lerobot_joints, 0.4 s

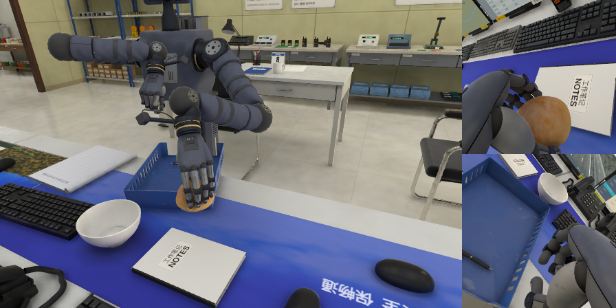R joints 100 -1 -90 129 -117 95 -72, 305 103 192, 0 0 -100, 93 37 0, 9, tips 17 30 106, 18 64 107, 6 43 74, -10 40 66, -21 39 59. L joints 42 45 -24 92 23 -92 52, 614 432 127, 4 3 -100, -76 -64 -5, 71, tips 15 -4 124, 21 -89 125, 4 -91 125, -12 -85 122, -27 -86 109. Torso joints 622. Camera 1090 787 510, -80 -41 -44, -44 90 -3
{"right_j1.pos": 100.4, "right_j2.pos": -0.9, "right_j3.pos": -89.9, "right_j4.pos": 129.1, "right_j5.pos": -117.1, "right_j6.pos": 95.3, "right_j7.pos": -72.1, "right_grip.pos": 9, "right_thumb_x.pos": 17.4, "right_thumb_y.pos": 29.6, "right_thumb_z.pos": 106.0, "right_index_x.pos": 17.8, "right_index_y.pos": 63.9, "right_index_z.pos": 107.4, "right_middle_x.pos": 6.3, "right_middle_y.pos": 42.9, "right_middle_z.pos": 74.2, "right_ring_x.pos": -9.9, "right_ring_y.pos": 39.9, "right_ring_z.pos": 66.0, "right_little_x.pos": -21.1, "right_little_y.pos": 39.4, "right_little_z.pos": 59.3, "left_j1.pos": 42.4, "left_j2.pos": 45.5, "left_j3.pos": -24.4, "left_j4.pos": 92.4, "left_j5.pos": 22.6, "left_j6.pos": -92.1, "left_j7.pos": 52.4, "left_grip.pos": 74, "left_thumb_x.pos": 14.8, "left_thumb_y.pos": -4.3, "left_thumb_z.pos": 124.1, "left_index_x.pos": 20.9, "left_index_y.pos": -89.4, "left_index_z.pos": 125.3, "left_middle_x.pos": 4.1, "left_middle_y.pos": -90.9, "left_middle_z.pos": 125.4, "left_ring_x.pos": -12.5, "left_ring_y.pos": -84.9, "left_ring_z.pos": 121.6, "left_little_x.pos": -27.1, "left_little_y.pos": -86.4, "left_little_z.pos": 108.9, "t1.pos": 622.3}

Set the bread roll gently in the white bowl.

{"right_j1.pos": 100.3, "right_j2.pos": -0.9, "right_j3.pos": -89.8, "right_j4.pos": 129.1, "right_j5.pos": -117.1, "right_j6.pos": 95.3, "right_j7.pos": -72.1, "right_grip.pos": 9, "right_thumb_x.pos": 17.3, "right_thumb_y.pos": 29.4, "right_thumb_z.pos": 106.0, "right_index_x.pos": 17.8, "right_index_y.pos": 63.8, "right_index_z.pos": 107.3, "right_middle_x.pos": 6.2, "right_middle_y.pos": 43.0, "right_middle_z.pos": 74.4, "right_ring_x.pos": -10.0, "right_ring_y.pos": 39.9, "right_ring_z.pos": 65.8, "right_little_x.pos": -21.6, "right_little_y.pos": 39.5, "right_little_z.pos": 58.6, "left_j1.pos": 51.6, "left_j2.pos": 31.9, "left_j3.pos": -31.6, "left_j4.pos": 83.8, "left_j5.pos": 15.2, "left_j6.pos": -96.1, "left_j7.pos": 55.4, "left_grip.pos": 72, "left_thumb_x.pos": 14.6, "left_thumb_y.pos": -5.8, "left_thumb_z.pos": 124.2, "left_index_x.pos": 21.0, "left_index_y.pos": -89.4, "left_index_z.pos": 125.4, "left_middle_x.pos": 4.1, "left_middle_y.pos": -90.3, "left_middle_z.pos": 125.3, "left_ring_x.pos": -12.5, "left_ring_y.pos": -84.1, "left_ring_z.pos": 121.6, "left_little_x.pos": -27.1, "left_little_y.pos": -86.4, "left_little_z.pos": 108.9, "t1.pos": 622.3}
